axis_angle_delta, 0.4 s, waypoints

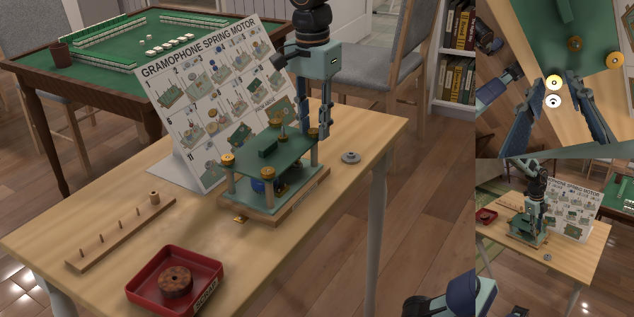R 413 -166 123, 0 -1 -100, 93 -37 0, 37. Camera 189 698 611, 36 -77 -53, -92 -37 -10

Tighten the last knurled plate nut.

position: 0.0 0.0 0.0; rotation: 0.00 0.01 1.00 48.9; gripper: 1.6
